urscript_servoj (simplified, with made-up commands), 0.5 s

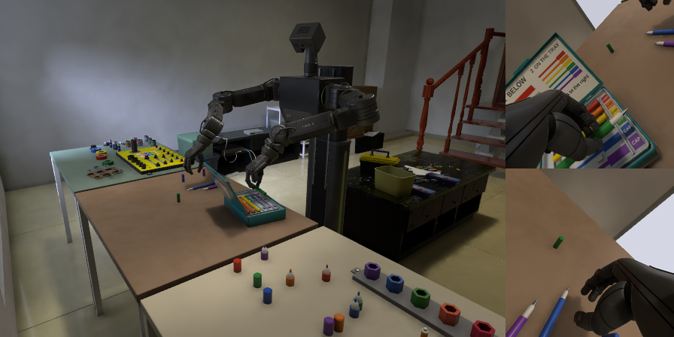R joints 82 17 -97 72 50 -63 72, 652 -41 76, 0 0 -100, 100 -6 0, 21, tips 13 22 104, 20 57 106, 5 56 105, -8 34 55, -18 33 50. L joints 90 58 -110 107 51 -46 58, 552 238 77, 0 0 -100, -99 16 0, 7, tips 12 -29 105, 20 -48 105, 6 -48 105, -8 -35 48, -18 -35 42. Torso joints 659. Base. Camera 1235 1163 517, -56 -77 -31, -81 59 0
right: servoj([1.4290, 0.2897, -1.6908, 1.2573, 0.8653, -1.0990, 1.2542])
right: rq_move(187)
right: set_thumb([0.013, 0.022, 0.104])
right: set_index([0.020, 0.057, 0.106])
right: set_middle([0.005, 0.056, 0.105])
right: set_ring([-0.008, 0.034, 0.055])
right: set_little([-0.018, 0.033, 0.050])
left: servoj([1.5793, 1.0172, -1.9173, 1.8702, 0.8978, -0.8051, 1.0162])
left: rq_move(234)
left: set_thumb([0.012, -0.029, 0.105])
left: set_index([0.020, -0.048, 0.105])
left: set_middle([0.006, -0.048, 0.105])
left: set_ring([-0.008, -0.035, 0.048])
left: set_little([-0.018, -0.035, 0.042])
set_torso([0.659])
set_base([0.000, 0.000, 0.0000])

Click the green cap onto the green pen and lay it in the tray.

right: servoj([1.4295, 0.2907, -1.6908, 1.2581, 0.8641, -1.0990, 1.2550])
right: rq_move(189)
left: servoj([1.6155, 1.1513, -1.9421, 1.7531, 1.1104, -0.6860, 0.6792])
left: rq_move(255)
left: set_thumb([0.014, -0.044, 0.099])
left: set_index([0.018, -0.040, 0.102])
left: set_middle([0.005, -0.040, 0.102])
left: set_ring([-0.008, -0.036, 0.048])
set_base([0.000, 0.000, -0.0002])
